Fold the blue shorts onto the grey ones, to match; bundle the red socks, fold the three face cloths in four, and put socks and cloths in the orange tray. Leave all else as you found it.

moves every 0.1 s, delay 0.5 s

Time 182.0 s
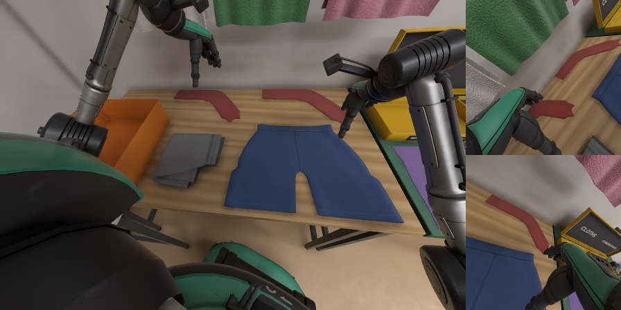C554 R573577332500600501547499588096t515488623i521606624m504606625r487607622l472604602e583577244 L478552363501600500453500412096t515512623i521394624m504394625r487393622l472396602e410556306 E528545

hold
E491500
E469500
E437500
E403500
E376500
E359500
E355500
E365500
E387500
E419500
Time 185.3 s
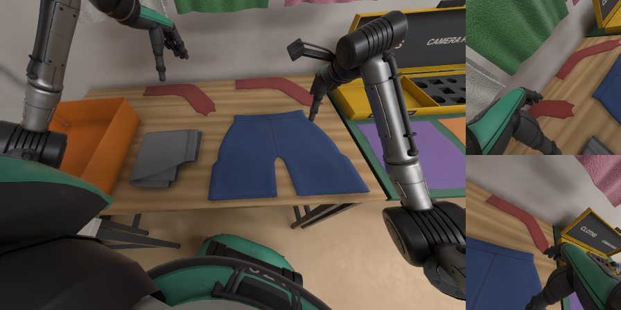C556 R574576332500600501548499588096t515488623i521606624m504606625r487607622l472604602e583576243 L480551364500600500452500412096t515512623i521394624m504394625r487393622l472396602e411555308 E529548

hold
hold
hold
hold
hold
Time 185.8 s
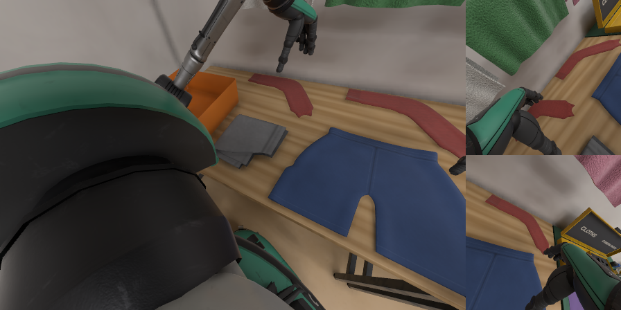C554 R611576292500600500581499559096t515488623i521606624m504606625r487607622l472604602e581577208 L539552361500600500420500441096t515512623i521394624m504394625r487393622l472396602e453556339 E554549

R500499500 L500499500
R500494500e497497501 L499495499e499495499
R499487499e493490502 L499487499e499488498
R499479499501500499500e491482501 L499479499501500499500e498480497
R499475499e491477501 L499474499e499476497
R499472499e492475503 L499473499e501475497
R500476500e492476502 L500476500e501477497
R500479500e493477501 L500478500e500478497
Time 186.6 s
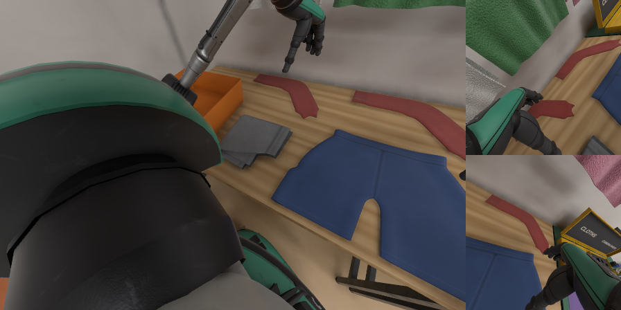C554 R612576291500600501581499558096t515488623i521606624m504606625r487607622l472604602e580576208 L540552361500600500419500441096t515512623i521394624m504394625r487393622l472396602e454554339 E554549

R500481500e493478500 L500481500e499479496
R500479500e493477500 L500480500e500479497
R500480500e494477500 L500480500e500479497
R500481500e494478500 L500481500e500479497
R500482500e493479500 L500482500e500480497
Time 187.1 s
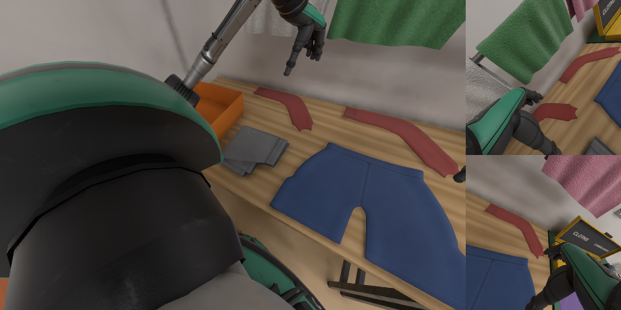C552 R616575294501600501581498558096t515488623i521606624m504606625r487607622l472604602e580576212 L545551364501600500419501442096t515512623i521394624m504394625r487393622l472396602e459554341 E554549

R500481500e493478501 L501481500e501479497
R500481500e493478501 L501481500e500478497
R500485500499500500500e492480500 L500485500e499480497
R500492500e492486500 L500491500500500501500e498487497
R500498500500500501500e495495501 L500498501
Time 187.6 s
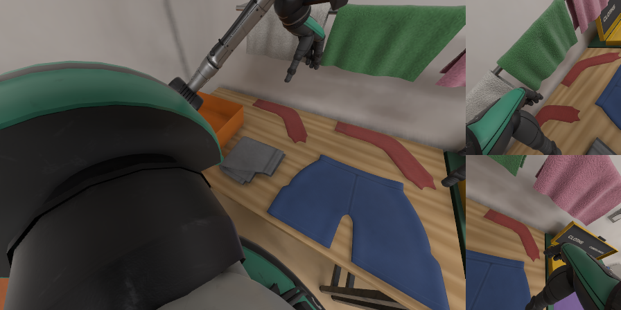C551 R620577296501600501582498558096t515488623i521606624m504606625r487607622l472604602e580577214 L549553366501600500419501442096t515512623i521394624m504394625r487393622l472396602e462555342 E554549

L500501500499500500500
L501500500
hold
hold
B500497503
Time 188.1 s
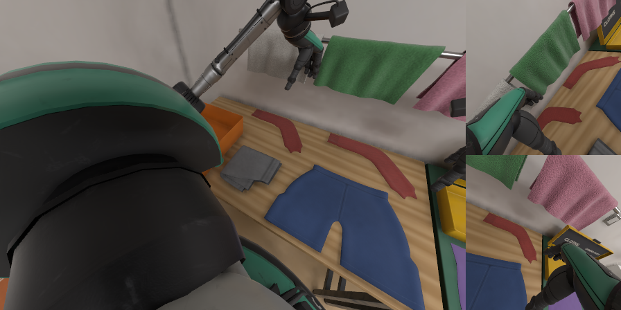C550 R623580298501600500582499558096t515488623i521606624m504606625r487607622l472604602e580579216 L552556368500600500419500442096t515512623i521394624m504394625r487393622l472396602e465558343 E554549

B502488513
L500499499 B505474529
B509460544
B511449555
B513443562
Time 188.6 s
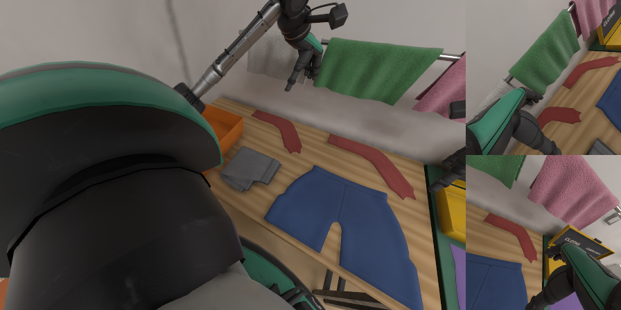C550 R623580298500600500582500558096t515488623i521606624m504606625r487607622l472604602e580579216 L552556368500600499419500442096t515512623i521394624m504394625r487393622l472396602e465558342 E554549

B514441565
B513444563
B511450556
B509460544
B506472530
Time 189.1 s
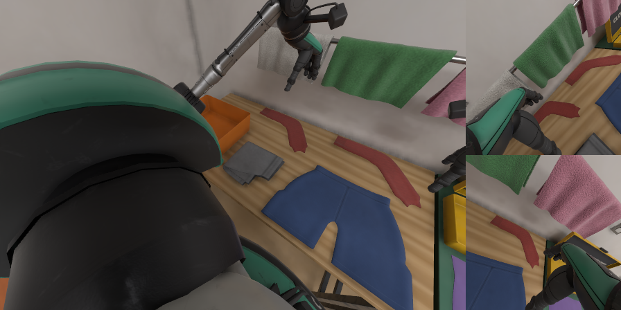C550 R623580298500600500582500558096t515488623i521606624m504606625r487607622l472604602e582579216 L552556368501600499419500442096t515512623i521394624m504394625r487393622l472396602e464558339 E554549

L498500502500500500500 B502487515
R497499503
hold
hold
hold
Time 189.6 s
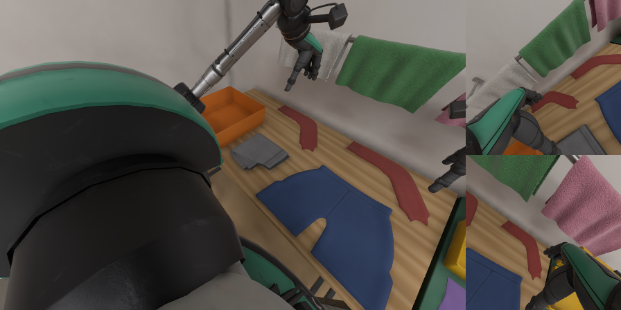C550 R622580298500600501582500558096t515488623i521606624m504606625r487607622l472604602e579579217 L552556368500600500419500442096t515512623i521394624m504394625r487393622l472396602e464558342 E554549

hold
E494501
E473503
E441507
E407510
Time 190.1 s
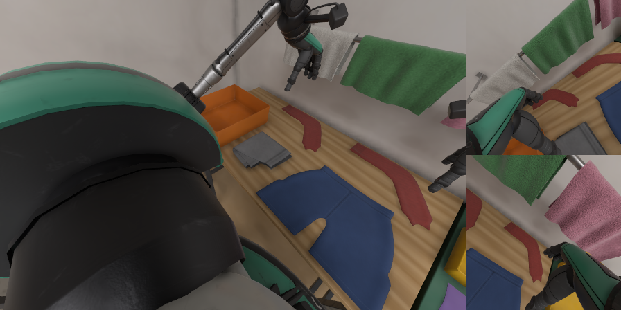C550 R623580298500600500582500558096t515488623i521606624m504606625r487607622l472604602e580579216 L552556368501600499419500442096t515512623i521394624m504394625r487393622l472396602e465558342 E554549

E379513
E364514
E364514
E380513
E409510
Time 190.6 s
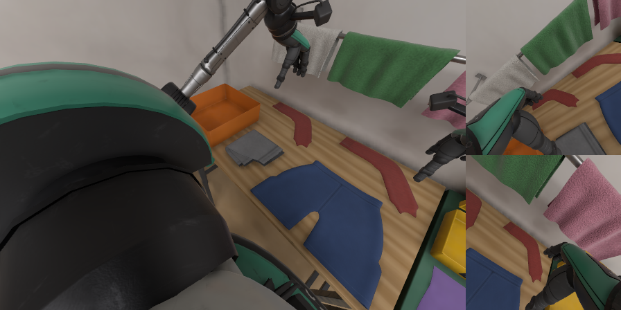C551 R612580314500600500573500569096t515488623i521606624m504606625r487607622l472604602e581579227 L532556374501600500427500431096t515512623i521394624m504394625r487393622l472396602e450558337 E546550

E446506
hold
hold
hold
hold
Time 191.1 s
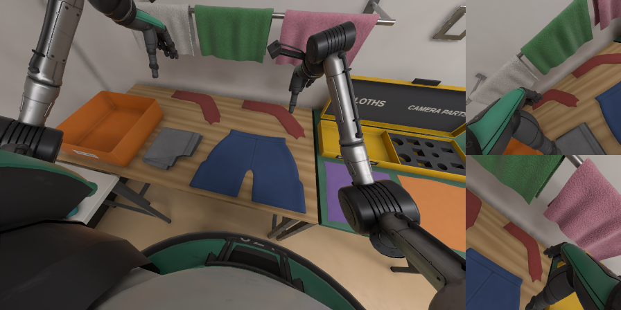C556 R535578366500600500514500599096t515488623i521606624m504606625r487607622l472604602e564577279 L435554363501600500486500401096t515512623i521394624m504394625r487393622l472396602e394556282 E508554

hold
hold
B500500502
B501502513
B504506530
B506509546
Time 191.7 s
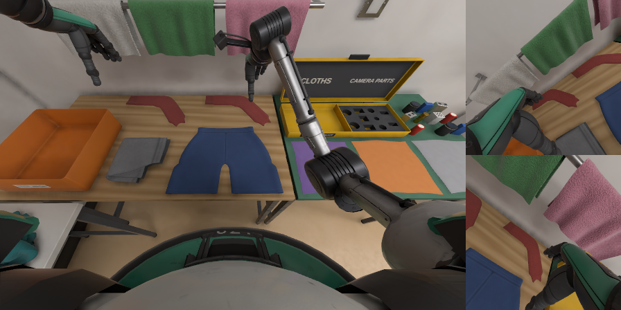C557 R516578370500600500501500600096t515488623i521606624m504606625r487607622l472604602e557577287 L418553353501600500500500400096t515512623i521394624m504394625r487393622l472396602e388556268 E500554

B507511556
B506512559
B506511555
B505508542
B503504524
hold
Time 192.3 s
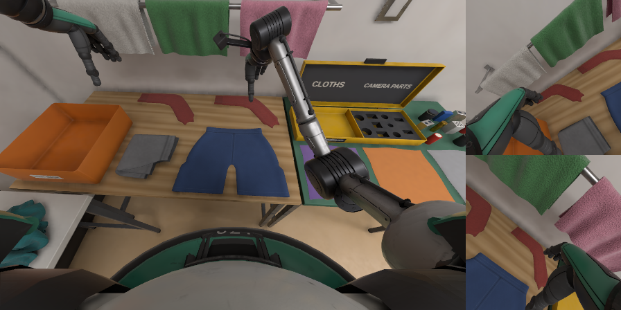C557 R516578370499600500501500600096t515488623i521606624m504606625r487607622l472604602e554577289 L418553353500600500500500400096t515512623i521394624m504394625r487393622l472396602e386556266 E500554

hold
hold
hold
hold
hold
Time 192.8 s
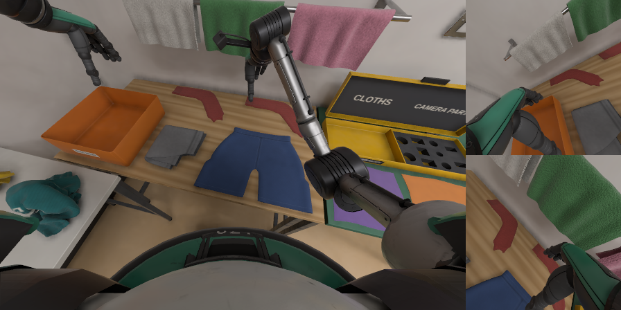C557 R516578370500600500501500600096t515488623i521606624m504606625r487607622l472604602e558577287 L418554353501600500500500400096t515512623i521394624m504394625r487393622l472396602e388556268 E500554

hold
L503500499m500501500r500501500
R504501499500499500500t500506501i500494501m500494500r500494500l500496502 L510503496500503500500t500494501i500506501m500506500r500506500l500504502
R506502498500497500500t500511501i500489501m500488500r500488500l500491504e512500499 L518506492500506500500t500489501i500511501m500512500r500512500l500509504
R508503498500496500500t500511501i500488501m500488500r500488500e517500499 L524508490500507500500t500489501i500512501m500512500r500512500l500508504
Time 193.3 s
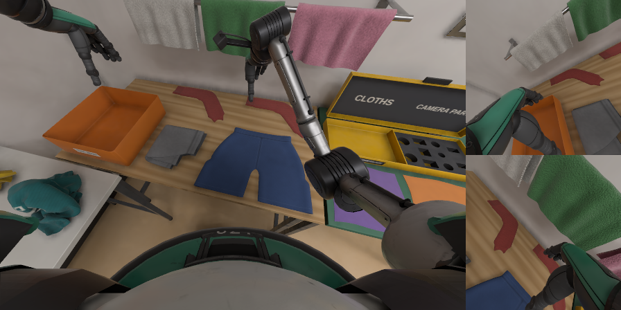C557 R516578370500600500501500600096t515488623i521606624m504606625r487607622l472604602e557577287 L418554353501600500500500400096t515512623i521394624m504394625r487393622l472396602e388556268 E500554

R510502498500496500500t500512500i500488500m500488500r500488500e517500499 L527509490500508500500t500487500i500512500m500512500r500512500
R511503498500496500500t500512500i500489500m500488500r500488500l501495503e516501498 L528510489500509500500t500488500i500512500m500512500r500512500l501505503
R510503498500495500500t500512500i500489500m500488500r500488500l501490503e516500497 L529510489500509500500t500488500i500511500m500512500r500512500l501510503
R509504498500495500500t500513500i500489500m500488500r500488500l501487503 L530511488500509500500t500487500i500511500m500512500r500512500l500510503
R510504498500495500500t500504500i500499500m500499500r500495500l500490501 L531511487500509500500t500496500i500501500m500501500r500505500l500510501
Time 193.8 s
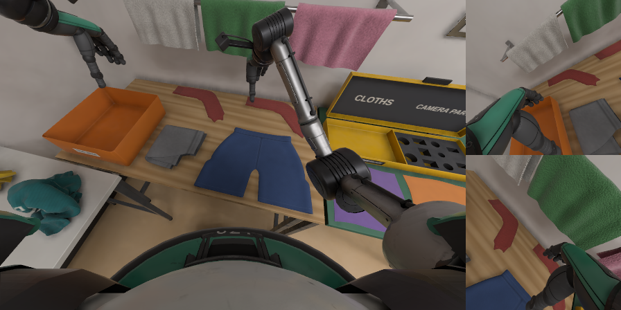C557 R518579369500600500498500600087t515496624i521597626m504598625r488598622l472598605e561577287 L423555351500600500494500400087t515504624i521403626m504402625r488402622l472402605e388558267 E500554

R511505497500494501500t501516498i500492499m500496499r500496500l500493500 L532512486499510500500t501484498i500508499m500503499r500505500l499506499
R512505497500494501500t500501500i500496500m500496500r500497500l500498500 L533512486499511500500t500499500i500504500m500504500r500503500l500497498
R512506497500494500500t500503500m500495500r500496500l500496500 L535513486500511499500t500497500i500505500m500505500r500504500l500500499
R512506498500493500500m500499500 L535514486500511499500m500504501r500502500l500503500
R512507498500493500500t501515498i500493499m500498500 L536514485500512500500t500487498i500507499m500502499
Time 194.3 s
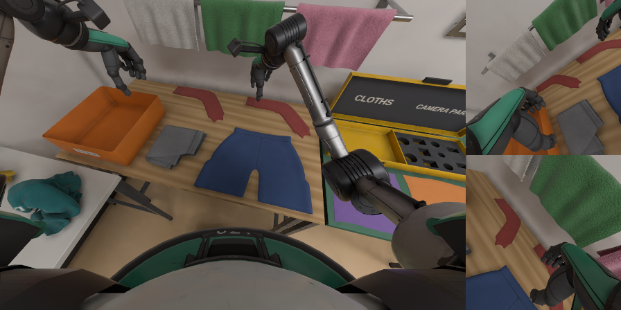C557 R523580368500600501490499599052t515513624i521580626m504580625r488580622l473585609e568578285 L438561345500600500478500402051t515486624i521420626m504420625r488420622l473416611e390562267 E500554

R512507497500493500500t499500500i500499500 L537514484500512500500t499500500i500501500m500501500l500501500
R512508497499493500500t500507499i500495499m500496500 L538515484500512500500i500499500l500501500
R513508497499492500500t499492501i500503500m500499500 L538515484500512500500t500507501
R512508497500492500500 L538515484500513500500
R512508497500492500500 L538516483500513500500
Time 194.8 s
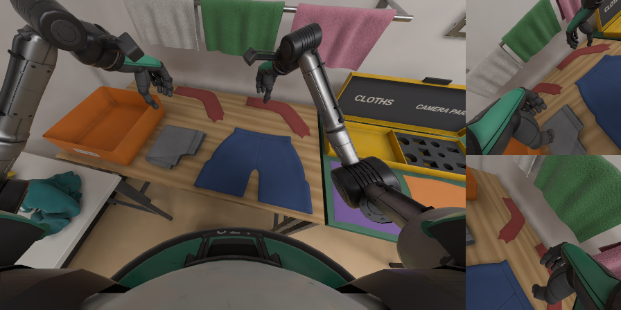C557 R529584367500600501478499597043t515518624i521576626m504577625r488576622l473578609e574580281 L456568338500600500459500409042t515481624i521425625m504424625r488424622l473420609e394567268 E500554

R512509497500492500500 L538517483500513499500
R513510497500491500500 L538516483499513499500
R512510497500491500500 L538516483499513500500
R512510497500491500500 L539517483500513500500
R512511497500491501500 L538518483500513499500
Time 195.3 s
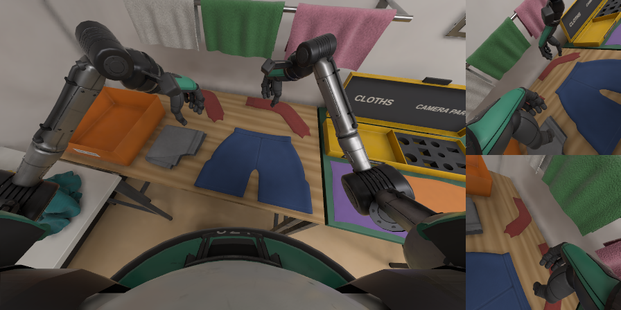C557 R536588365500600500464500593040t515520624i521574625m504575625r488576622l473578609e579581277 L476576329499600500440500420041t515481624i521425625m504425625r488424622l473422609e401572271 E500554

R512511497500491501500 L537517483500514499500
R511510497500491500500 L537517483500514500500
R510511497500491500500 L537517483500513500500
R511512497500491500500 L536517483500513499500
R511512498500490500500 L535517483500513499500
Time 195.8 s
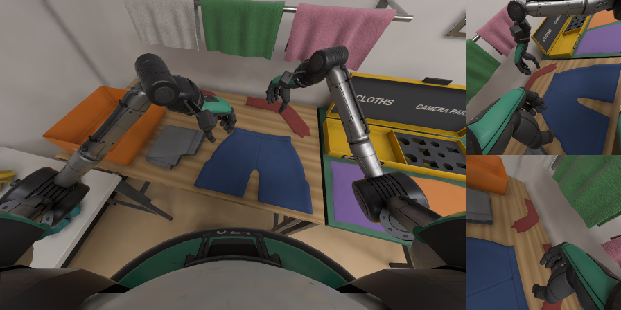C557 R542593364500600500449500586041t515519624i521575625m504575625r488576622l473578609e584582273 L497585320499600500422500437041t515481624i521425625m504425625r488424622l473422609e411578274 E500554

R510511498500489500500 L536517483501513500500
R510512497500489500500 L536517482501514500500
R510513497500489500500 L536517482500514499500
R509514497500489500500 L535517482499514499500
R509514497500489500500 L534516483500513499500
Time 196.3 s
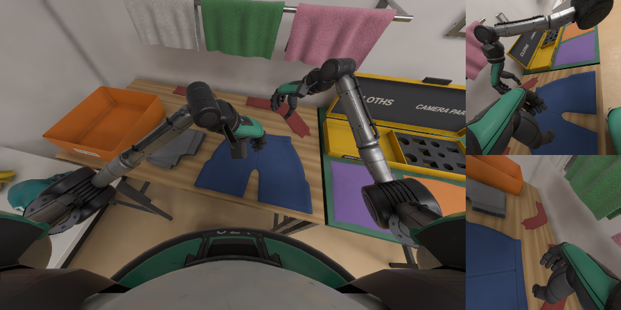C557 R548599362500600500435500576041t515519624i521575625m504575625r488576622l473578609e588582271 L516594311500600500409499458041t515481624i521425625m504425625r488424622l473422609e423582277 E500554

R509514497500489500500 L533516483500513499500
R508514497500489500500 L531516484500512500500
R507514497500489500500 L529516485500512500500
R507514498500490500500 L526515486500511499500
R506513498500491500500 L523515487500510499500
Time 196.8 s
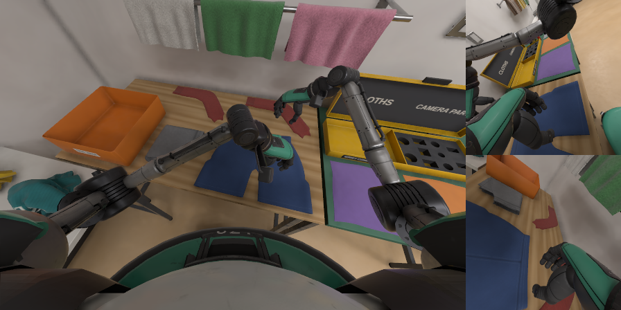C557 R553606361500600500421500561041t515519624i521575625m504575625r488576622l473578609e590581270 L535604302499600500401499483041t515481624i521425625m504425625r488424622l473422609e436584279 E500554

R505513498500492500500 L520514489500509499500
R504512498500493500500 L518514490500508499500
R503512499500494500500 L515514492500507500500
R502512499500494500500 L512514493500506500500
R502512499500495500500 L510513495500505499500e507497503
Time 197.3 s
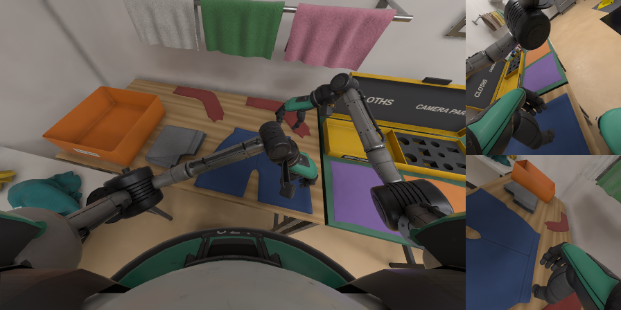C557 R557614360500600500411500545041t515519624i521575625m504575625r488576622l473578609e591580270 L551612294500600500400500505041t515481624i521425625m504425625r488424622l473422609e448585280 E500554

R502511499500496500500 L508513495500504499500e504493507
R501510499500497500500 L507512497501503500500e504493508
R501510500500497500500 L506511497500503500500e505494505
R501510500500497500500 L505511497500503500500e504496504
R501508500500497500500 L504510498e503496503
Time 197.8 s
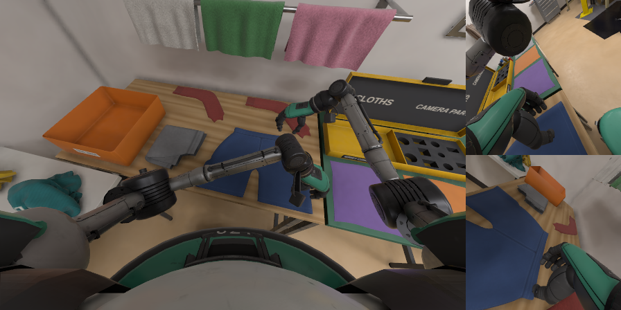C557 R559621359500600500406500533041t515519624i521575625m504575625r488576622l473578609e590580272 L559620289499600500402500518041t515481624i521425625m504425625r488424622l473422609e455584279 E500554

R500509499 L503510498500502499500e502497503
R500507500500498500500 L503508498e502496503
L501505499500501500500
R500501500
hold
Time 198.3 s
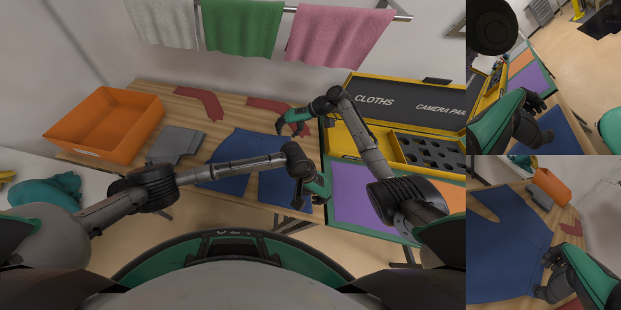C557 R560626359500600500404500528041t515519624i521575625m504575625r488576622l473578609e589580273 L563626287499600500403499524041t515481624i521425625m504425625r488424622l473422609e457581282 E500554

hold
L500500500
R500502500 L500502500
R500504500 L500504500e499496504
R499505500 L500505500e499495506
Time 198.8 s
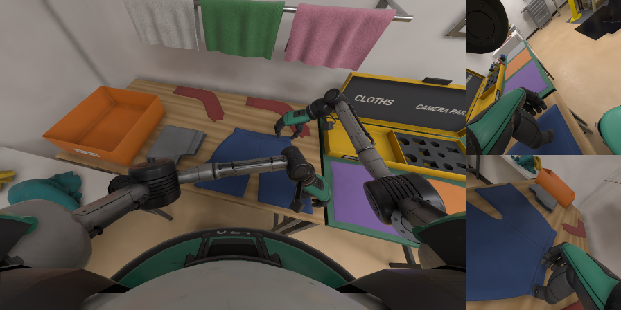C557 R560629359500600500403500525041t515519624i521575625m504575625r488576622l473578609e588580273 L564629287500600500403500526041t515481624i521425625m504425625r488424622l473422609e458580283 E500554

R499505500 L500505501e499496505
R499506500 L500505500e499498502
R499505500 L500505500
R499505500 L499505500
R499506500 L499506500
R499506500 L500506500
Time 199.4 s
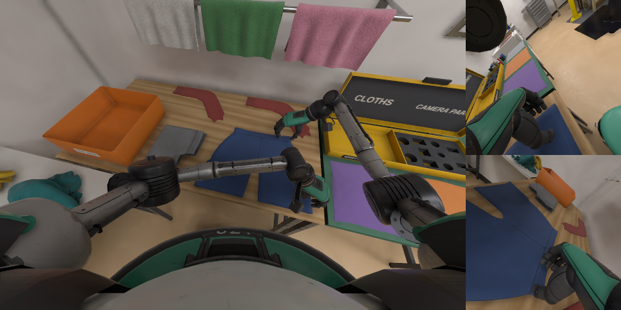C557 R559631359500600500403500525041t515519624i521575625m504575625r488576622l473578609e587580273 L564631287500600500403500526041t515481624i521425625m504425625r488424622l473422609e458578285 E500554

R499505500 L500505500
R500505500 L500505500
R500505500 L500506500
R499505500 L500505500
R499505500 L499505500
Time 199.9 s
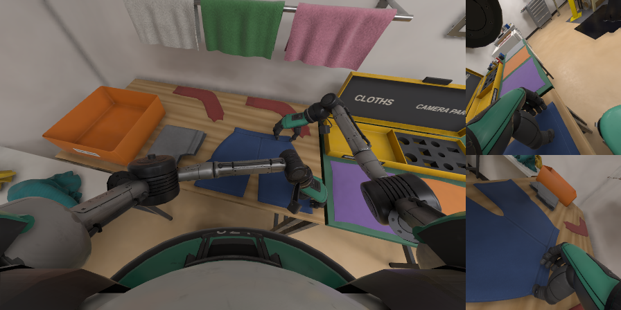C557 R559634359500600500403500525041t515519624i521575625m504575625r488576622l473578609e586581274 L564634287500600500403500526041t515481624i521425625m504425625r488424622l473422609e458579284 E500554

R499505500 L499505500
R499505499 L499505500500499500500
R500499500 L500500500500500500500
Rt501501500m500501501
L500500501
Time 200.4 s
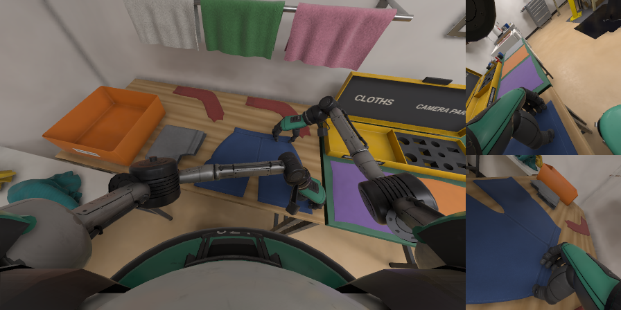C557 R559637359500600500403500525041t515518624i521575625m504575625r488576622l473578609e586581274 L564637287500600500403500526041t515481624i521425625m504425625r488424622l473422609e458579283 E500554

hold
R500500499
Rt500501500m500501500
hold
R500502500 L499502500500499500500
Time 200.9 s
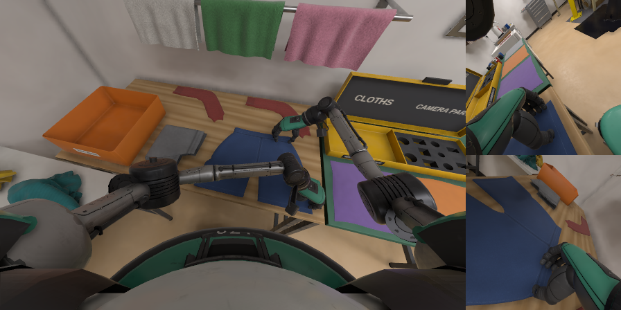C557 R559637359500600500403500525042t515518624i521575625m504575625r488576622l473578609e585581274 L564637287500600500403500526041t515482624i521425625m504425625r488424622l473422609e458580283 E500554

hold
R499502499 L499502500
R500503500 L500503500
R500503500
hold
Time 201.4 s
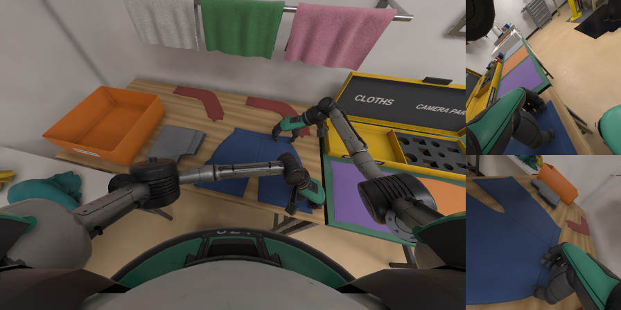C557 R559637359500600500403500525041t515519624i521575625m504575625r488576622l473578609e585581274 L564637287500600500403500525041t515481624i521425625m504425625r488424622l473422609e458580283 E500554

Rm499501500
Ri500501501m499502500
R500504500
hold
Rm500501501 L499504501i501499501
R500503500
Lm499500501
Li500499500
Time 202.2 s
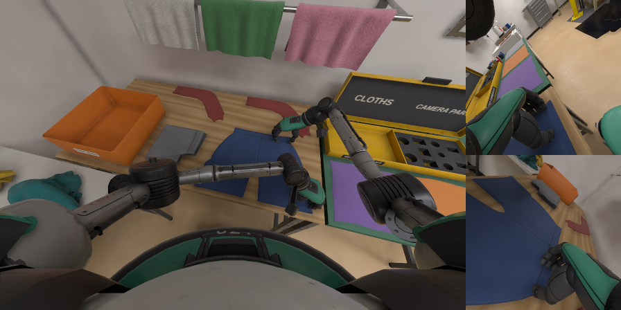C557 R559637359500600500403500525042t515518624i521575626m503575625r488576622l473578609e586581274 L564637287501600500403501525041t515481624i521425625m504425625r488424622l473422609e458580283 E500554

hold
L499504500
Ri500501500m501501501
Rt500505500i500494500m500495500r500495500l500495500 Lt500495500i500505500m500506500r500505500l500504500
hold
R500504499t500505500i500494500m500495500r500495500l500495500 Li500506500r500505500l500504500
Rt500505500i500493499m500495500r500495500l500495500 L500503500t500495500i500506500m500506500r500505500l500504500
Ri500493499m500495500r500495500l500495500 Li500506500m500505500r500505500l500504500
Rt500505500i500493500m500495500r500495500l500495500 Lt501495500i500506500m500506500r500505500l500504500
Rt500506500i500495500m500495500r500495500l500495500 L499504501t501495500i500506500m500506500r500505500l500505500
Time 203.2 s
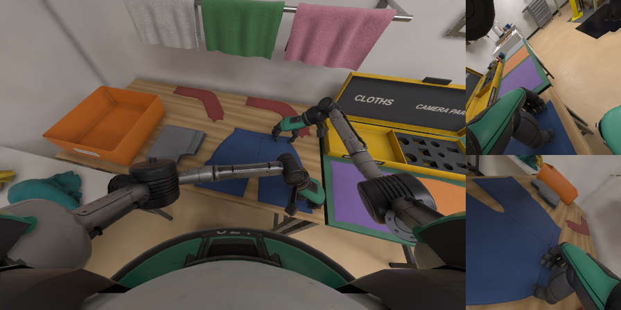C557 R559637359500600500403500525036t515521624i521572626m504572625r488572622l473574609e586581274 L564637287501600500403501525036t515480624i521428626m504429626r488428622l473425609e458580283 E500554

Rt500506500i500495500m500495500r500495500l500495500 Lt501495500i500506500m500505500r500505500l500505500
R500503500t500507500i500493500m500495500r500495500l500495500 L499503501t501494500i500506500m500506500r500505500l500506500
Rt500507500m500495500r500495500l500495500 Lt501494500i500506500m500506500r500505500l500506500
R501504500t500507499i500493499m500495500r500495500l500495500 Lt501494500i500506500m500506500r500505500l500506500
Rt500508499i500492499m500495500r500494500l500495500 Lt500493500i500506500m500506500r500505500l500506500
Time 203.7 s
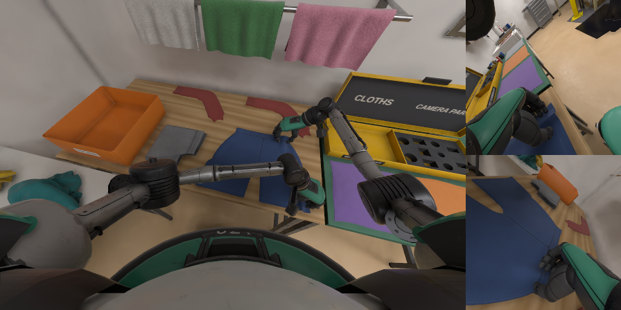C557 R559637359500600500403500525025t515524625i521564626m504565625r488565622l472567609e586581274 L564637287501600500403501525024t514475625i521436626m504436626r488435622l472431609e458580283 E500554

Rt500508499i500493499m500495500r500494500l500495500 L499504500t501493500i500507500m500506500r500505500l500506500
R500503500i500494500m500495500r500494500l500495500 Lt501492499i500507499m500506499r500505500l500506500
Rt500502499i500493499m500495500r500494500l500495500 Lt501496499i500507498m501507499r500505500l500506500
Ri500492498m500494500r500494500l500495500 Lt501493498i500503499m501503499r500506500l500507500
R501504500t500502499m500494499r500495499l501495500 L499503501t502479493i499509496m501505497r500506500
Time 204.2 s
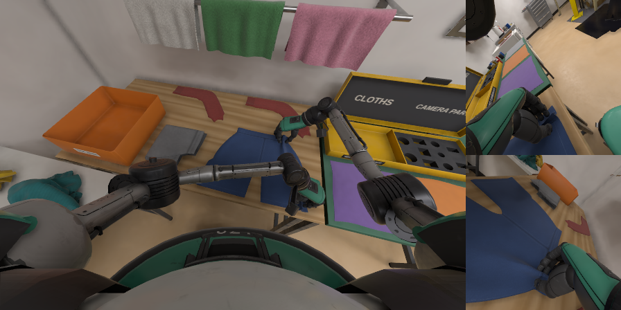C557 R559637359500600500403500525012t515531625i521557626m504558625r488557622l472559609e586581274 L564637287501600500403501525010t514470625i521444626m504445626r488443622l472440610e458580284 E500554

R501504500m500494500l501496500 Lt505465485i498516493m501508495
Rt501510498i499495498m500498499 L500503500t507455476i498523488m501511493
Rt502526491i498487494m501495496 Lt507458477
Rt505540482i497480490m501491494 Li496521489
R501503500t506543477i496477488m501489493 L500503500
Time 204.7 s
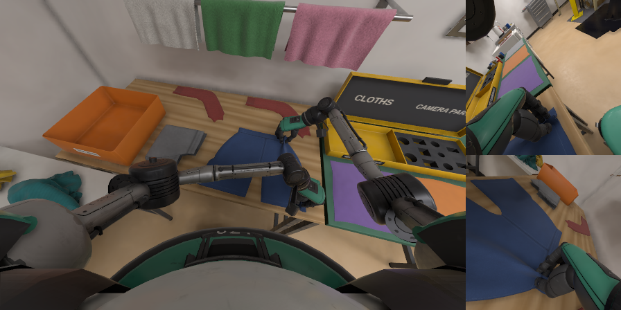C557 R559637359500600500403500525005t515531625i522550626m504551626r487548622l472552609e586581274 L564637287501600500403500525003t514467625i521450625m504449626r487450622l472449610e458580284 E500554

R500503500m501488494 Li497522488m498512494
R499504501 L498503501
R498503501t506543477i496476487m504487494 L497503501t508460478i497523488
R497503501 L497503501t509460478
R497504501 L497504501
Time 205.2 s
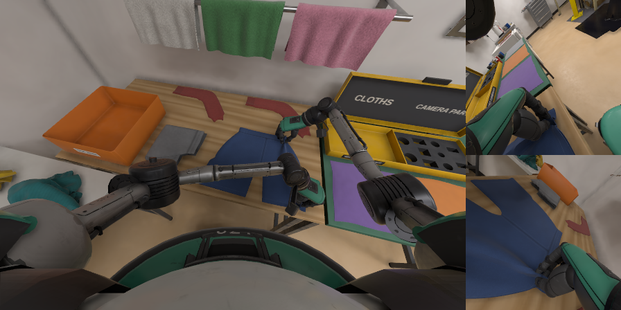C557 R559637359500600500403500525002t515533624i522549625m503551625r487547621l473549609e586581274 L564637287500600500403500525000t513463624i521450625m507449625r488452622l472451610e458580284 E500554

R497504501 L496504501
R497503501t506544477 L496503502
R496503501 L496503502
R496504501 L496504502
R497504501m504487493 L496504501
